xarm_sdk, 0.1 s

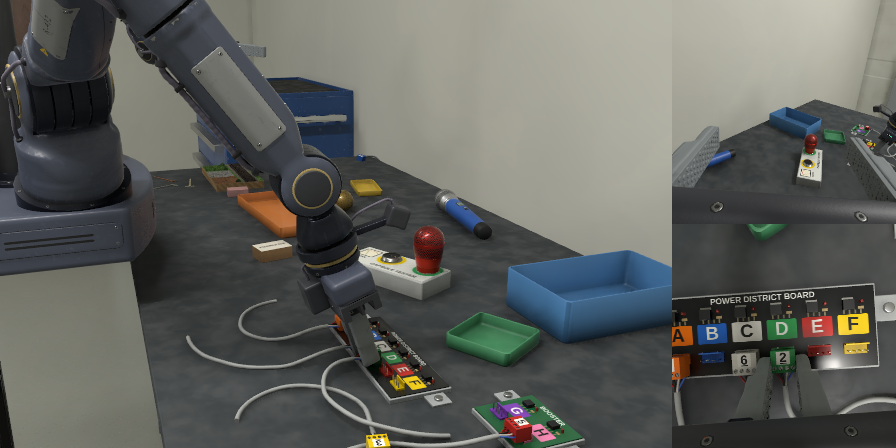R 374 -498 26, 31 1 -95, 1 -100 0, 20. L 371 132 344, 61 -79 -7, -79 -61 -2, 110. Base. Camera 100 -1179 399, 32 90 -28, 94 -33 -1
right.set_servo_cartesian([373.7, -498.2, 26.2, -179.9, -18.2, 0.7])
right.set_gripper_position(151)
left.set_servo_cartesian([371.0, 131.7, 344.4, -162.2, -85.7, -70.0])
left.set_gripper_position(850)
base.move(0.0, 0.0, 0.0)

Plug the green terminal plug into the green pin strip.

right.set_servo_cartesian([373.6, -498.5, 26.8, -179.8, -18.1, 0.6])
right.set_gripper_position(66)
left.set_servo_cartesian([370.9, 131.8, 344.7, -161.0, -85.7, -71.2])
base.move(0.0, 0.1, 0.0)
